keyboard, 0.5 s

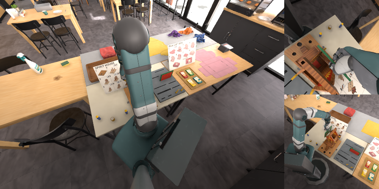R -95 581 553, 52 80 30, -70 60 -39, 0, tips 20 59 115, 23 73 97, 5 75 102. Base. Head -51 58. Camera 864, 0 85 53, 100 0 0

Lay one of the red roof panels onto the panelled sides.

> z18 thumb -4 -22 13 index 0 1 -1 middle 0 1 -1
